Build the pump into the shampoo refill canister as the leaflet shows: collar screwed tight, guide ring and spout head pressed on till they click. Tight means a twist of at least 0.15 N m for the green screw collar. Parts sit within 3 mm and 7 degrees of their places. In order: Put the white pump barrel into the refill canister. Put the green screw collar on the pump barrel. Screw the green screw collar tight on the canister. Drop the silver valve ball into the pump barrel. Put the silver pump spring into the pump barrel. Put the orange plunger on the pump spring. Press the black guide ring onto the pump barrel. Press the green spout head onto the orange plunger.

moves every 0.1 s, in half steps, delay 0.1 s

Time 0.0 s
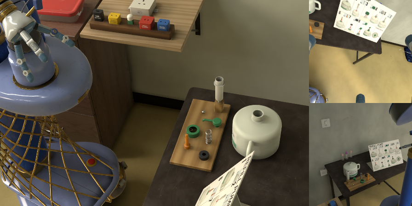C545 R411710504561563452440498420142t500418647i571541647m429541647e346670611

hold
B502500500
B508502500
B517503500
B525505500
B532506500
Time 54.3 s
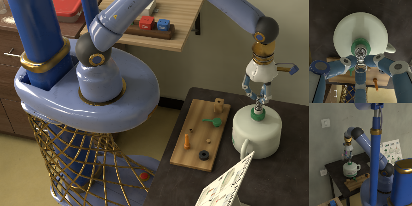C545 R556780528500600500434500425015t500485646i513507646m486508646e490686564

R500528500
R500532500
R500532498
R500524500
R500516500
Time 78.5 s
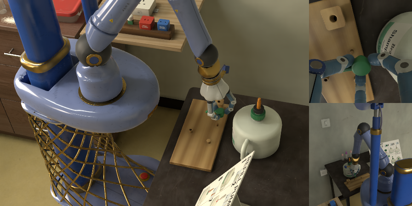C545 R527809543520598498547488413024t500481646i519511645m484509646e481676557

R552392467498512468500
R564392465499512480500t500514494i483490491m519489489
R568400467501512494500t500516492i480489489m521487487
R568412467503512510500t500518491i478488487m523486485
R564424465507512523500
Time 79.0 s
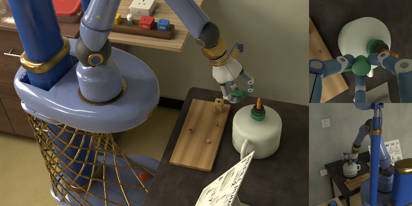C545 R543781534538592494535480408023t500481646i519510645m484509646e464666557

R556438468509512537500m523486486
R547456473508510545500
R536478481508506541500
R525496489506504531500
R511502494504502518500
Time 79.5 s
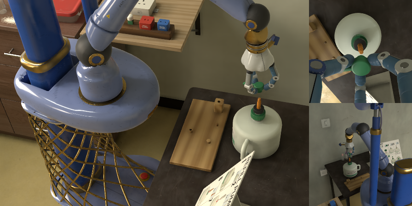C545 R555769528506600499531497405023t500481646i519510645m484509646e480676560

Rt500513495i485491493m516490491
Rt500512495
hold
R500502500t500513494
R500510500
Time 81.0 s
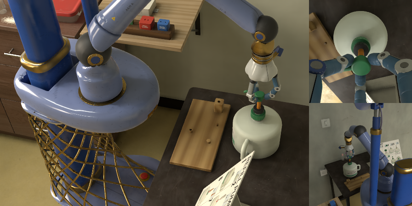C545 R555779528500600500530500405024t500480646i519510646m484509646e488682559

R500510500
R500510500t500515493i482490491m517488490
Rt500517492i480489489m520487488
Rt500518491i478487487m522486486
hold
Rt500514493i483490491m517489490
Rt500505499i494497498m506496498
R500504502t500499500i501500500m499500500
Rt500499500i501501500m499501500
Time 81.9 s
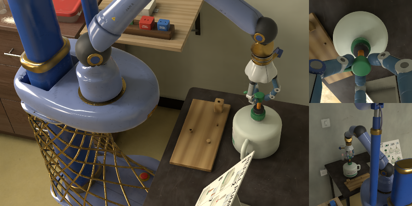C545 R555779528501600500530500405025t500480646i519511645m484509646e488683559

Rt500498500i501501500m499501500
Rt500498500i502501500m498501500
Rt500494500i505503500m494503500
R500490500t500489500i510506500m489506500
R500476500t500488500i510506501m488507500
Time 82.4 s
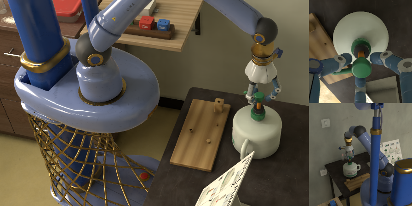C545 R555780528500600500530500405034t500475646i523513646m479512646e488683559

R500458500500500498500i506504501
R498444498499500496500
R494432499498500486500e457466508
R492426501495500478500
R486428504494500473500
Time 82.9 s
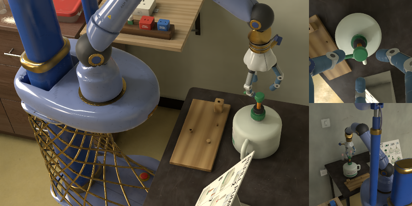C545 R555764528510599498530495405055t500465646i531518647m469518646e478675560

R484434504494500471500
R484448502494500473500
R486462504495500476500
R490476501496500484500
R492486501497500490500
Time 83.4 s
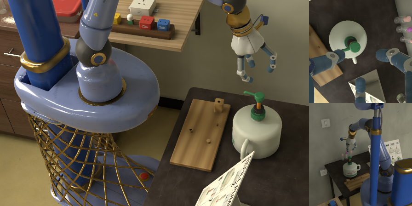C545 R552752528532595494528485405056t500465646i531518647m469518646e462666559

R498496500499500494500
hold
hold
hold
hold
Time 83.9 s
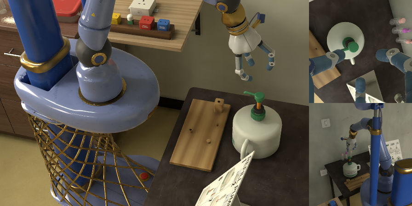C545 R551751528535593494527483405056t500465646i531518647m469518646e457664558

hold
hold
hold
hold
hold
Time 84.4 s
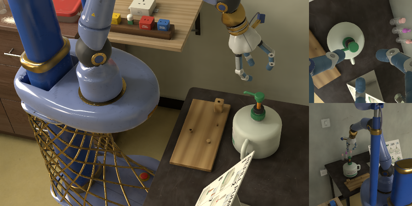C545 R551751528535594494527483405056t500465646i531518647m469518646e458664558

done
